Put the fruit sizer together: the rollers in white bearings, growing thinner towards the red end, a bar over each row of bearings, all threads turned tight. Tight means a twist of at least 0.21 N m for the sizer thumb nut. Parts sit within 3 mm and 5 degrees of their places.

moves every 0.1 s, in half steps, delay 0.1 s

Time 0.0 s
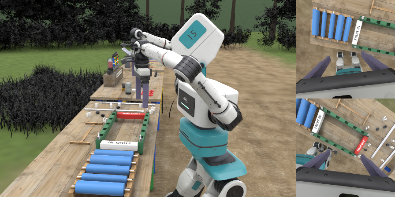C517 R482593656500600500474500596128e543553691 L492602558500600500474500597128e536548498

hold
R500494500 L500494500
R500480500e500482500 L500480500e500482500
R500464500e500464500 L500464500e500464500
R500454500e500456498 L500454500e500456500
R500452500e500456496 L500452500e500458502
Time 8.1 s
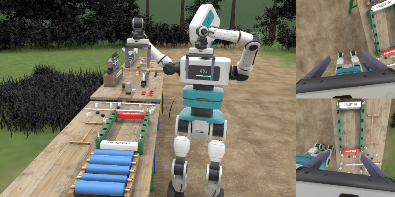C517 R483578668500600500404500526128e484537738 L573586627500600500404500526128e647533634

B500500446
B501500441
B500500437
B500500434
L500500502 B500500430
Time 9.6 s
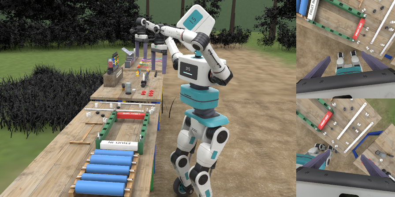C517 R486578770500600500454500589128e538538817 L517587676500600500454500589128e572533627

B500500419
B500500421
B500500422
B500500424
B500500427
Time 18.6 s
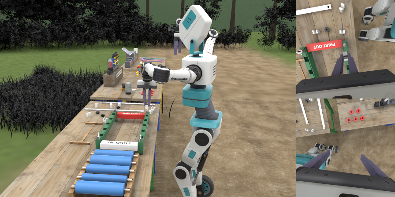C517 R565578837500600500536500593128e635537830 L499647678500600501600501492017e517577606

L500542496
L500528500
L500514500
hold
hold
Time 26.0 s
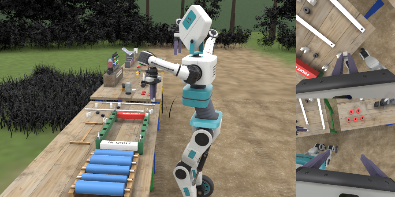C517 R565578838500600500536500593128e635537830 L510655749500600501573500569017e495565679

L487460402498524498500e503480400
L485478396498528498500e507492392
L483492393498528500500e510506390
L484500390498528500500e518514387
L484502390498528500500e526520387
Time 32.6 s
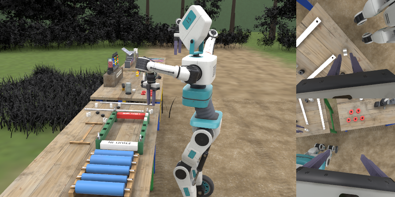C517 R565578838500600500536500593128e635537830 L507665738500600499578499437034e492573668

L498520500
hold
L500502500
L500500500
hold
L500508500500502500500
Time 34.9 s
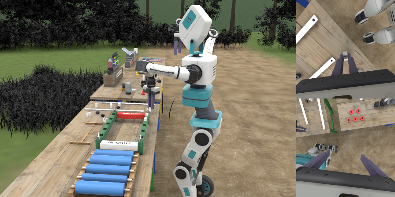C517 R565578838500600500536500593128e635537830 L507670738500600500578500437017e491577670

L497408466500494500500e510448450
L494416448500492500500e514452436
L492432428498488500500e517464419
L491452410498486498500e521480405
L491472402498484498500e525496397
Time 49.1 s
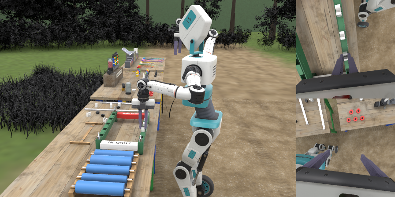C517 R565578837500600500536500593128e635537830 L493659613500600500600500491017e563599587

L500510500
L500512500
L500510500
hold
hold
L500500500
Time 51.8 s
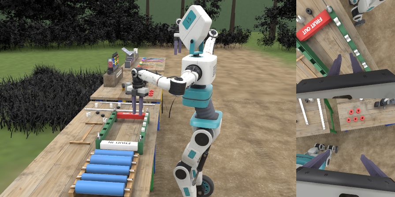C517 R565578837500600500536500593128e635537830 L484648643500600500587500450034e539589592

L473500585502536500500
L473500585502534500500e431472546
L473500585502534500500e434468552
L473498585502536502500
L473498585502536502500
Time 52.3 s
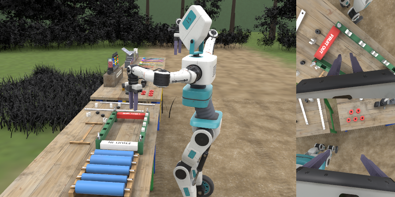C517 R565578838500600500536500593128e635537830 L476649669500600500562499422034e518582604

L473500585500534500500
L473500585500534500500
L473500585502536502500
L473504583502536502500
L473512583502534500500
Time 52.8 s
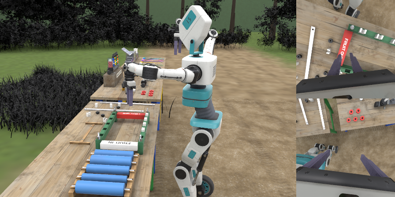C517 R565578838500600500536500593128e634538830 L468649693500600500532500405034e502578623

L473522585500534500500e463502581
L475538579500532502500e469508579
L478556567502528502500e476520567
L484564549502520502500
L489562528502512502500
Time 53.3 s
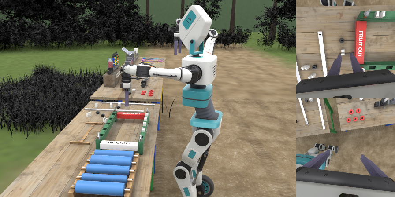C517 R565578838500600500536500593128e635537830 L462659714501600500503500400034e493580645

L496550512
L498534502
L500520500
L500508500500500500500
hold
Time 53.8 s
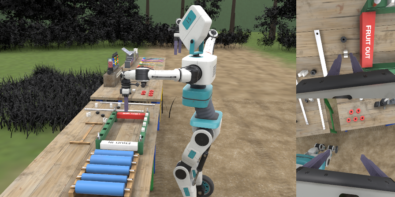C517 R565578837500600500536500593128e635537830 L461669716500600500499500400034e491586649

hold
L500506498500508500500
L500514498500514500500
L500524500500512500500
L500530500500510500500
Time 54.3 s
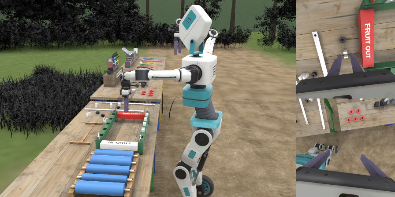C517 R565578837500600500536500593128e635537830 L461671716500600500493500400034e491587649

L500528500500506500500
L500520500
L500510500
hold
hold
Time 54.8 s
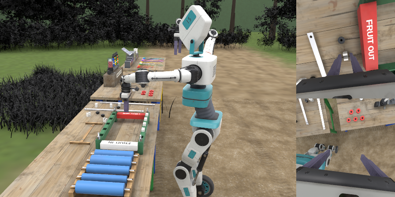C517 R565578837500600500536500593128e635537830 L461677716500600500489500401034e491590650

L500500500500500500466
hold
hold
hold
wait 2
L500486500
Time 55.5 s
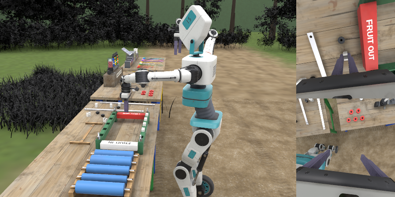C517 R565578837500600500536500593128e635537830 L461677716500600500489500401017e491590650

L500462500e502476494
L502436496e504462488
L502414488500496500500
L507406472500490500500
L513410454500482500500
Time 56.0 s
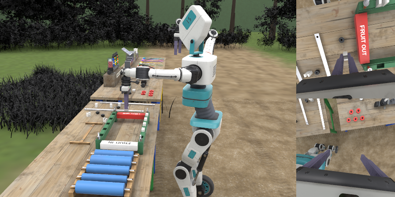C517 R565578838500600500536500593128e635538830 L461661714499600501491501400017e492583647

L518426433498476498500
L521446415498470498500e532474427
L523468405500466498500
L525486401500464498500
L525496399498462498500
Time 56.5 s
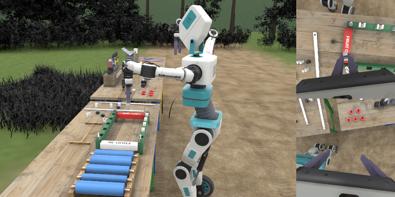C517 R565578838500600500536500593128e635537830 L467645693500600501518501402017e500576628

L525498401498462500500
L525500401498464500500
L525500401500464498500
L525500399500464498500
L525500399498464500500
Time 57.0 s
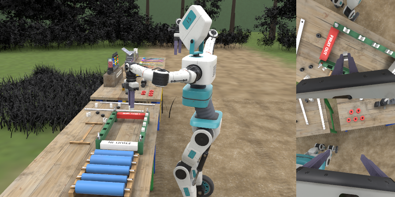C517 R565578837500600500536500593128e635537830 L474645665500600501552501415017e517581606

L525500401498464500500
L525500401498462498500
L525500401500462498500
L525500401500464500500
L525500401498464500500e567534480
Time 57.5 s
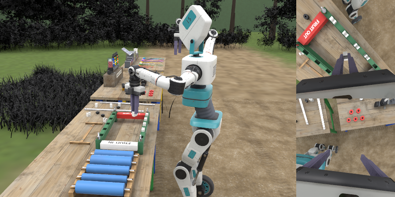C517 R565578837500600500536500593128e635537830 L481645637500600501579501438017e538589592

L525502401498464498500
L523502401498464498500
L525504399498464500500
L525508403498464500500
L523516407500464500500e550502494
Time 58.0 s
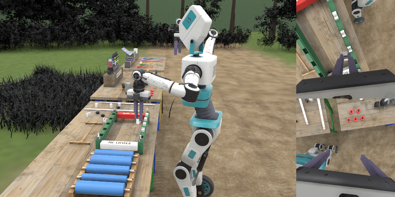C517 R565578837500600500536500593128e635537830 L488645609500600501595501469017e556597588

L519526417498470500500e540500497
L514534438498478500500
L509534462498486500500
L503530482
L502520494500498500500
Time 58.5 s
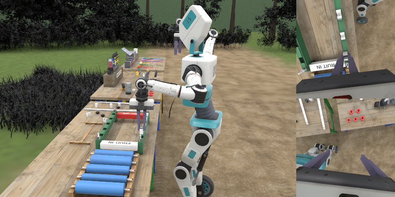C517 R565578837500600500536500593128e635537830 L492653592500600500600500491017e565598587

hold
hold
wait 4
L498504500
L498508500
L500510500
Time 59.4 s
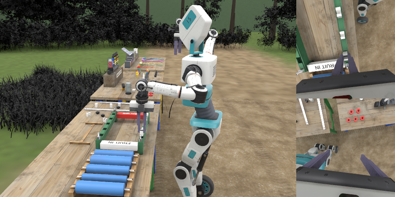C517 R565578837500600500536500593128e635537830 L492655592500600500600500492017e566598587

L500510500
L500510500
L500512500
L500512500
L500510500
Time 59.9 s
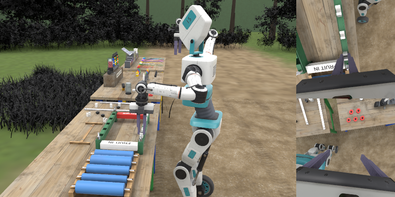C517 R565578837500600500536500593128e635537830 L492658592500600500600500491017e566598587

L500510500
L500512500
L500512500
L500508500
hold
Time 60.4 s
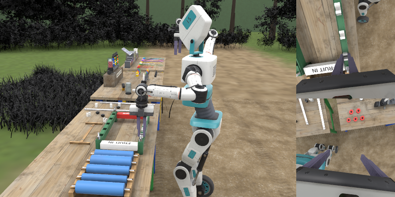C517 R565578837500600500536500593128e635537830 L492662592500600500600500492017e567598587

hold
L500502500500500500512
hold
hold
hold
L500498500
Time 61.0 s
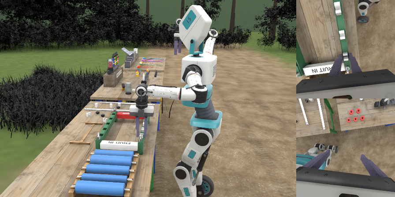C517 R565578837500600500536500593128e635537830 L492662592500600500600500492029e567598587

L500484500
L500464500e498502500
L500448500e496502500
L498438500e490500500
L500440500e490488498
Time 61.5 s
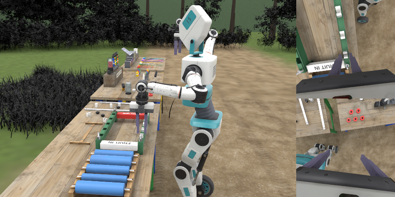C517 R565578837500600500536500593128e635537830 L492655592500600500600500492029e566598587

L500450500e492480498
L500466500e496482498
L498478500e494488500
L500490500e498498500
Le498498500
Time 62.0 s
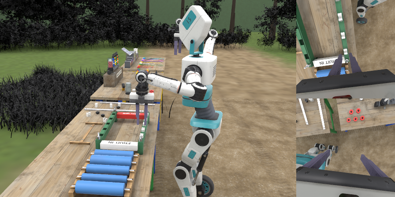C517 R565578838500600500536500593128e635537830 L492643592500600500600500492029e564595587

hold
hold
hold
B503500493
B507500481
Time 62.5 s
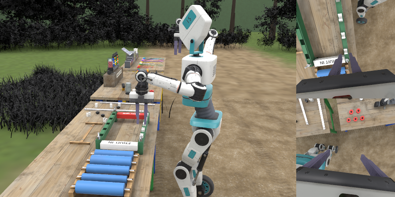C517 R565578838500600500536500593128e635537830 L491642592500600500600500491029e564595587

L498500502 B513500466
R500502502 B518499453
L496500504 B523499442
B525498435
R500500502 B527498431
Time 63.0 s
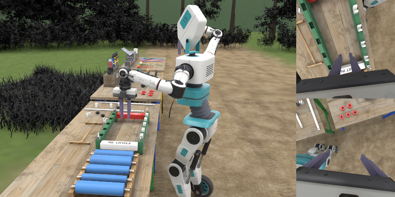C517 R578578846500600500551500586128e644537827 L463642616500600500597500475029e538595597

B527498429
B526499431
B524499436
B521499444
B517499455
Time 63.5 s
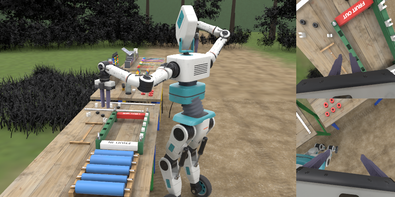C517 R600578854500600500572500570128e659538819 L430643662500600500587500451029e496595624

L502498498 B513499468
R500498498 B507500483
R498498498 L500500496
hold
R500500498
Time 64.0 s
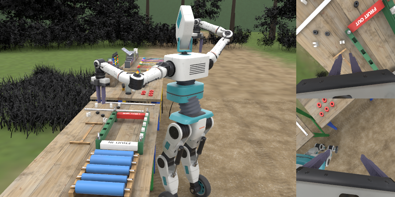C517 R607578856500600500577500564128e664537815 L422642678500600500583500444029e482595638

hold
hold
L502500500
hold
L500500500
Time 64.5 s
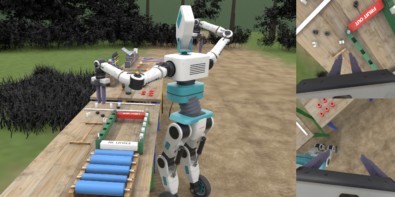C517 R607578856500600500577500564128e664537815 L422642678500600500583500444029e483595638

hold
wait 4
L505500522500494500505
L509502546500488500500e484482509
L514504570500482500500
L517506588500478500500
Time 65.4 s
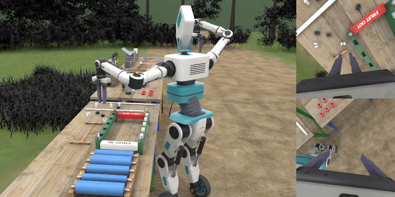C517 R607578856500600500577500564128e664537815 L423643683500600500585500448029e481593638

L519506595500476500500
L519506597500476500500
L519506599500476500500
L519506599502474500500
L521506597502474500500
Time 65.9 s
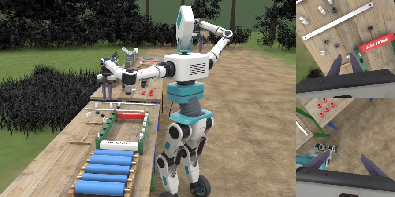C517 R607578856500600500577500564128e664537815 L428644709500600499595500468034e470590648

L521506599502474500500
L519506599502474500500
L519506597500474498500
L519504597500474500500e460486577
L519506599502474500500
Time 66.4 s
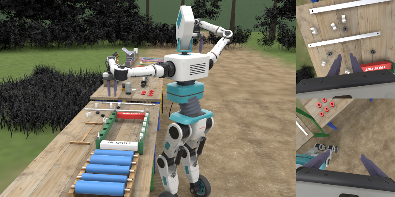C517 R607578856500600500577500564128e664537815 L434646736500600499600500492034e456587665

L519508597502476500500
L519516595502476500500
L517524594502476500500
L517538590500476500500
L514554574500480500500
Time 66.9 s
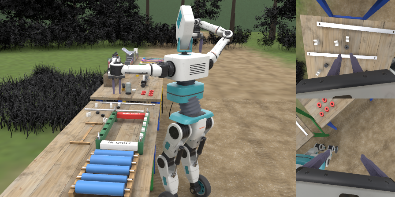C517 R607578856500600500577500564128e664537815 L439649761500600500599500514034e447585689

L512564556502486502500
L507562534502492502500e497514530
L503554518502496500500
L500540508
L500526502
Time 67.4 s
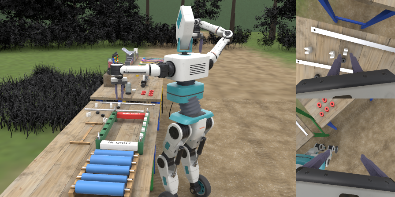C517 R607578856500600500577500564128e664538815 L442666777500600499596500528034e446590703

L500512500
hold
hold
L500500500500508500500
L500502500500516500500
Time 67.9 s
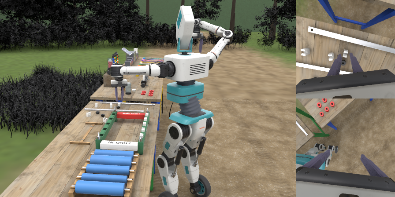C517 R607578856500600500577500564128e664537815 L442669777500600500596500528034e446591703

L500504500500520500500
L500504500500524500500
L500504500500526500500
L498506500500526500500
L498508500500524500500
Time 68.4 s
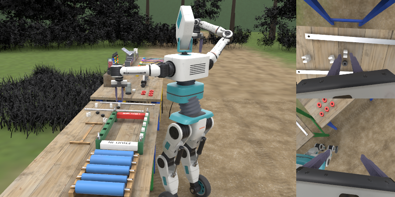C517 R607578856500600500577500564128e664537815 L442670777500600500600500508034e446592703

L500510500500520500500
L500514500500518500500
L500520500500514500500
L500524500500508500500
L500522500
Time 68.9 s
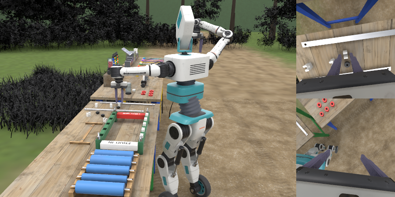C517 R607578856500600500577500564128e664537815 L442674777500600500599500489034e446593703

L500512500
hold
L500500500
L500500500500500500466
hold
hold
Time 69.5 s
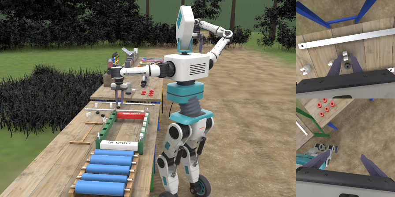C517 R607578856500600500577500564128e664537815 L442677777500600500599500488034e446595704

hold
hold
hold
L500488500
L500466500e500482494
L500438500e498468494
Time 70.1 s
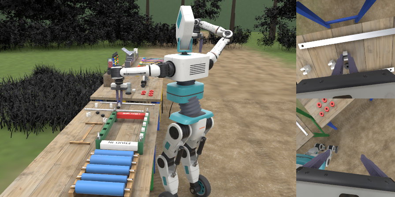C517 R607578856500600500577500564128e664537815 L442676777500600500599500488017e446594704

L500416498
L500406488500500500500
L499404472
L500422448
L500444424
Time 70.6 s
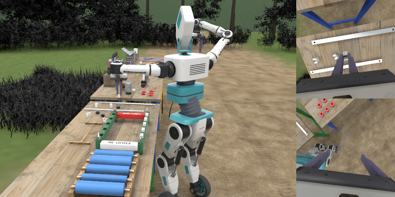C517 R607578856500600500577500564128e663538815 L442656775500600501599500488017e446586699

L499468406498498500500
L501486398
L501498396
L499500396
L499502396498498498500
